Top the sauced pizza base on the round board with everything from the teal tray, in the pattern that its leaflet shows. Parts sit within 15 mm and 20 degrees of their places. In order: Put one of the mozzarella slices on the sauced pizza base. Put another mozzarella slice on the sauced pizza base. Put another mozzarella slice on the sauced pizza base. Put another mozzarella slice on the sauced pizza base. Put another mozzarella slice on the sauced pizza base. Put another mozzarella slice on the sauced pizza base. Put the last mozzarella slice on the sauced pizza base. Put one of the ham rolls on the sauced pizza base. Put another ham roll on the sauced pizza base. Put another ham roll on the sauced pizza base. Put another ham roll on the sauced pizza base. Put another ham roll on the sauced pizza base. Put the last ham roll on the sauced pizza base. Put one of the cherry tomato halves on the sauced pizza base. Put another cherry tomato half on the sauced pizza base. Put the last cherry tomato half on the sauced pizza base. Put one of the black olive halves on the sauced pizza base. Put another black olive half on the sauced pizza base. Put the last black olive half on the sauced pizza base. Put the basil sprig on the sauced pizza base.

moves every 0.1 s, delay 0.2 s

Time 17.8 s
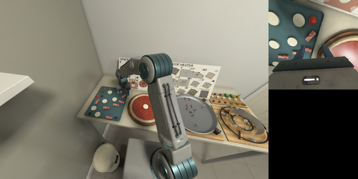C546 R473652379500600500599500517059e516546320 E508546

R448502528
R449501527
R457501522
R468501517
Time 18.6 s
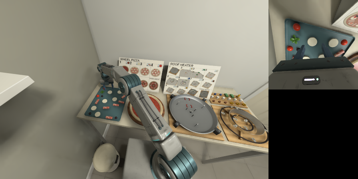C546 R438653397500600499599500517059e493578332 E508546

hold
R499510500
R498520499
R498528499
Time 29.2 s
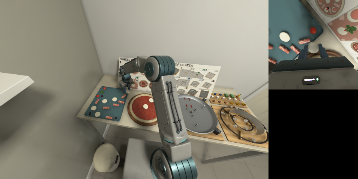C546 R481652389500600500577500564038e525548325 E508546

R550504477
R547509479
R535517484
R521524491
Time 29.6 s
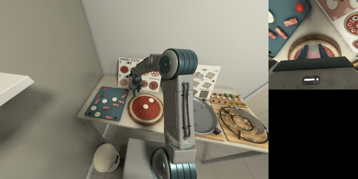C546 R502650380500600500577500564038e536539317 E508546

R509522496
R503516499500500500513
hold
hold
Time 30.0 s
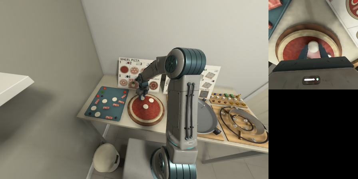C546 R515659374500600500577500564038e540539317 E508546

R500500500
hold
hold
R497488500
R490477500
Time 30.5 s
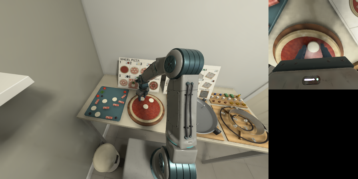C546 R516661374500600500577500564051e540540318 E508546

R474476501e493495492
R457485501500500500508e485501500
R448493503
R446496502
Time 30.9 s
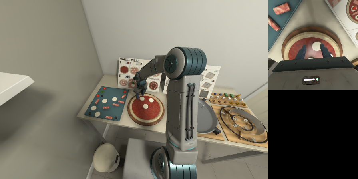C546 R508653375500600500577500564051e538538315 E508546

R446499501
R446501502
R446502502500500500500
R446502502
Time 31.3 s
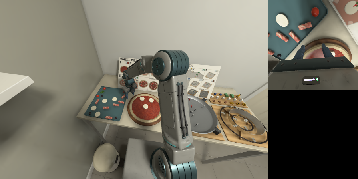C546 R486652375500600500577500564059e529541318 E508546

R446502502
R448503502500500500500
R457502501
R468501501
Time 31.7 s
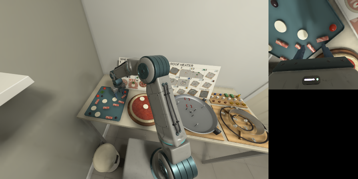C546 R466653376500600500577500564059e517547321 E508546

R483500500
R494500500
hold
hold
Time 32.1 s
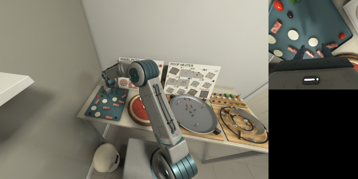C546 R452653376500600500577500564059e508553323 E508546

R500510499
R500520499
R500526499
R500523500
R501518500
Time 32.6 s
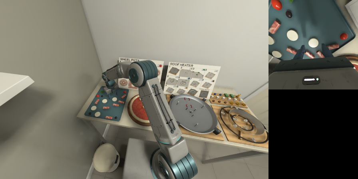C546 R452657375500600500577500564059e507554324 E508546

R501512500
R500506500
hold
hold
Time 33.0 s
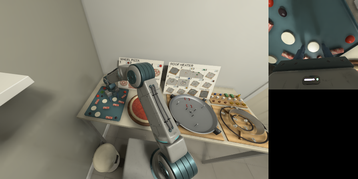C546 R452665375500600500577500564059e506558327 E508546

R501499500500500500478
hold
R500500500
hold
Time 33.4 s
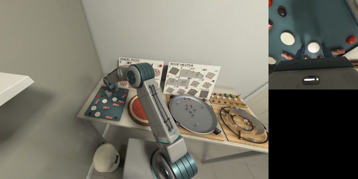C546 R452666375500600500577500564059e506558327 E508546

R500498500
R501486500
R502475500
R507472498
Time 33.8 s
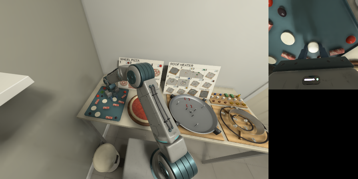C546 R452665375500600500577500564038e506558327 E508546

R511478497
R509488497
hold
hold
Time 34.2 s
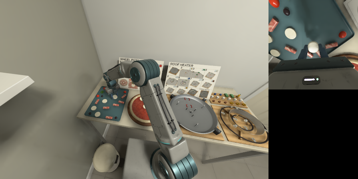C546 R455655375500600500577500564038e509552323 E508546

R500500500
R503499499
R513498496
R527498493
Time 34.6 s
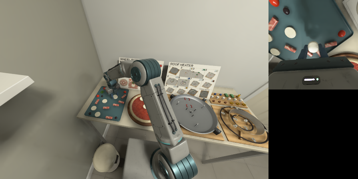C546 R455655375500600500577500564038e510551323 E508546

R541497489
R550496486
R553495485
R554495485
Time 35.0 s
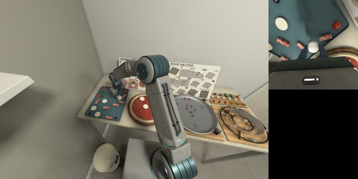C546 R468654371500600500577500564038e516546320 E508546

R554496485
R554496485
R554496485
R554496485
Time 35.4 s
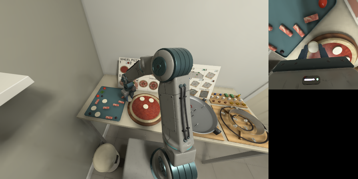C546 R490652365500600500577500564038e528537313 E508546

R553496485
R553496485
R554497485
R554500484
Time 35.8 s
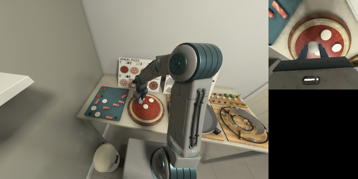C546 R513651359500600500577500564038e538531304 E508546

R553504485
R550509486
R537518490
R523524493
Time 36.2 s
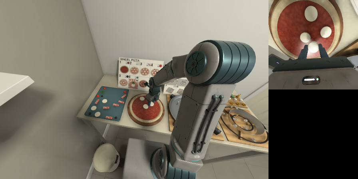C546 R532651354500600500577500564038e546528297 E508546

R509522497
R503515499500500500512
R500507500
R500502500
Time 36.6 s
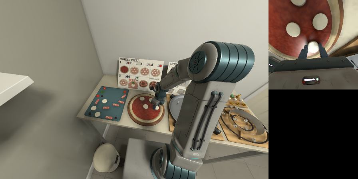C546 R543660351500600500577500564038e550530300 E508546

hold
R500500500
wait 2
R496488501
R489476502
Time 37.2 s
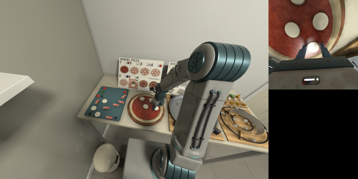C546 R543661351500600500577500564050e551530302 E508546

R472476505
R455485508500500500508
R445493511
R444497510
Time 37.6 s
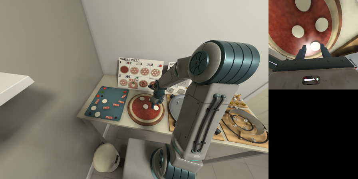C546 R538654352500600500577500564050e548528298 E508546

R444499510
R444500511
R444501510
R444501510
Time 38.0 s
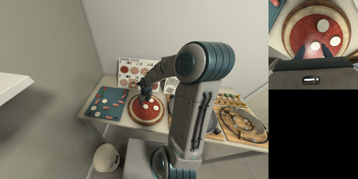C546 R515652356500600500577500564058e539530301 E508546

R444501510500500500500
R444501510
R444501510
R445501510e475518517
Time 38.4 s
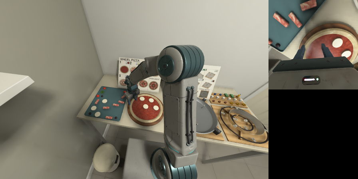C546 R492652360500600500577500564058e529534308 E508546

R445502511e474520517
R445502511e472521515
R444501510e469522513
R444501510e468524512
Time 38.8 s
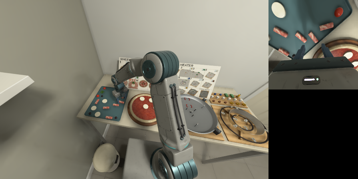C546 R469653364500600500577500564058e518541315 E508546

R444501510e467527511
R446501510e467529510
R455501508e472526507
R466501506e478521505
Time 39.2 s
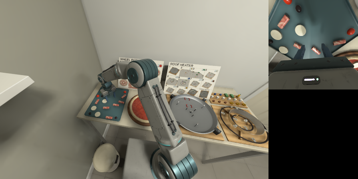C546 R445653368500600499577500564058e505552320 E508546

R482500504e488512502
Re496504501
hold
hold
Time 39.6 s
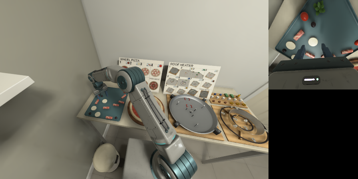C546 R430654370500600499577500564058e496561323 E508546

R500510499
R500520499
R501525499
R500524500
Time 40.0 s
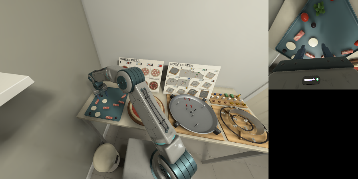C546 R430655370500600500577500564058e495561323 E508546

R500518500
R500512500
hold
hold
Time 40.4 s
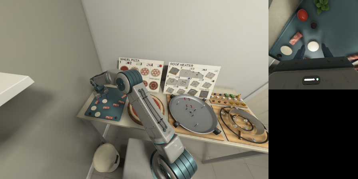C546 R430664370500600500577500564058e494565325 E508546

hold
R500500500500500500479
hold
hold
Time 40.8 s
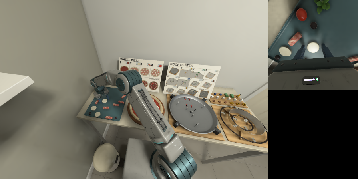C546 R430665370500600500577500564058e493566325 E508546

hold
R500493500
R500480500
R504472500
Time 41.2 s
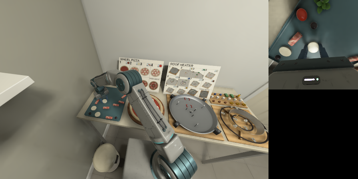C546 R430666370500600500577500564038e493566325 E508546

R511474498
R512483498
R507492498
hold
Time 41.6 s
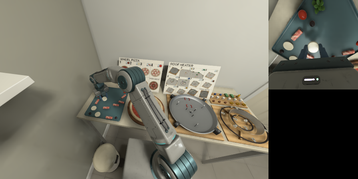C546 R433656370500600500577500564038e496561323 E508546

hold
hold
R514498498
R529497495
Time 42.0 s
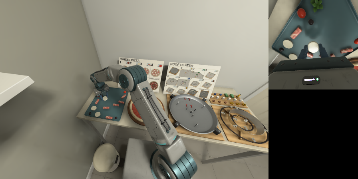C546 R434655369500600500577500564038e498559322 E508546

R544494492
R552494491
R555494490
R556494490
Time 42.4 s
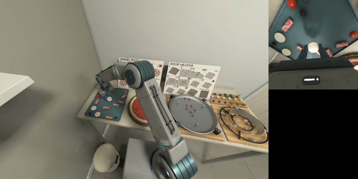C546 R447653367500600500577500564038e504552320 E508546

R556493490
R556494490
R556496490
R556499490
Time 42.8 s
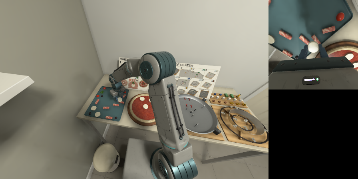C546 R470651364500600500577500564038e518541314 E508546

R555503490
R552508491
R540517493
R525524496
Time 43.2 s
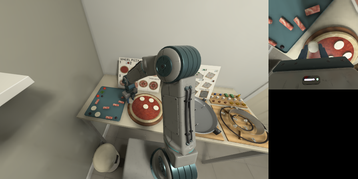C546 R493651360500600500577500564038e529534308 E508546

R511523498
R503516499500500500512
R500507499
hold
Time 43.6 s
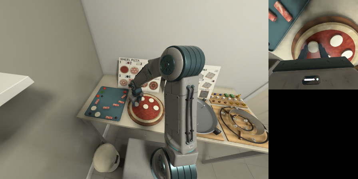C546 R502659358500600500577500564038e533535310 E508546

hold
R500500500
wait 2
R496488500
R489477500
R472476499
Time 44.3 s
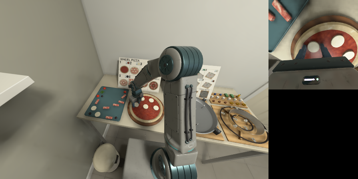C546 R502661358500600500577500564050e533535311 E508546

R455485497500500500508
R444493497
R442497496
R443499496
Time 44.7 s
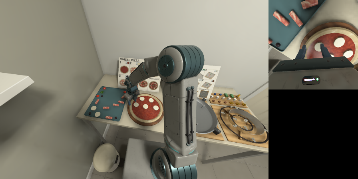C546 R491653358500600500577500564058e529534307 E508546

R444501497
R444501497
R444501497500500500500
R443501496
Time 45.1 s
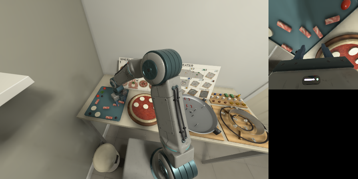C546 R468652356500600500577500564058e518538310 E508546

R443502496e469521508
R443502496e469523507
R444501497e467525506
R443501497e465527503
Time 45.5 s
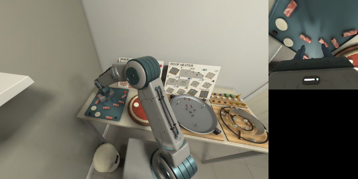C546 R444653354500600499577500564058e505546313 E508546

R445501497e465529502
R454502497e470527500
R466501498501500500500e477521499
R482500499
